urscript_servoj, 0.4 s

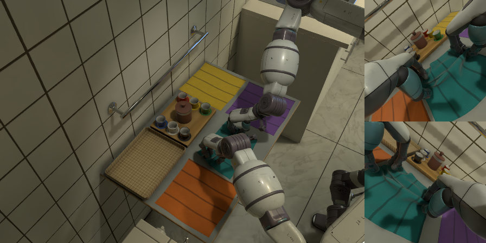R joints 125 20 -126 117 -137 71 -60, 637 24 20, 0 0 -100, 99 -12 0, 0, tips 22 49 152, 30 69 154, 6 69 154. L joints 64 52 -47 113 49 -64 21, 694 194 39, 0 0 -100, -88 48 0, 34, tips 21 -31 154, 30 -84 155, 6 -85 154. Torso joints 444. Base. Camera 507 987 1278, 24 -58 -78, -94 -35 -2
servoj([2.1765, 0.3555, -2.2023, 2.0383, -2.3876, 1.2479, -1.0388]) # right
rq_move(255) # right
set_thumb([0.022, 0.049, 0.152]) # right
set_index([0.030, 0.069, 0.154]) # right
set_middle([0.006, 0.069, 0.154]) # right
servoj([1.1249, 0.9057, -0.8283, 1.9788, 0.8633, -1.1135, 0.3662]) # left
rq_move(183) # left
set_thumb([0.021, -0.031, 0.154]) # left
set_index([0.030, -0.084, 0.155]) # left
set_middle([0.006, -0.085, 0.154]) # left
set_torso([0.444])
set_base([0.000, 0.000, 0.0000])

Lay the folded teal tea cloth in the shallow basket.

servoj([2.1878, 0.3596, -2.1957, 2.0467, -2.3708, 1.2504, -1.0478]) # right
set_thumb([0.023, 0.059, 0.148]) # right
set_index([0.030, 0.062, 0.152]) # right
set_middle([0.006, 0.067, 0.153]) # right
servoj([1.1436, 0.9095, -0.8180, 1.9918, 0.8831, -1.1403, 0.3684]) # left
rq_move(169) # left
set_thumb([0.021, -0.027, 0.153]) # left
set_index([0.030, -0.089, 0.155]) # left
set_middle([0.006, -0.089, 0.154]) # left
set_base([0.000, 0.000, 0.0001])
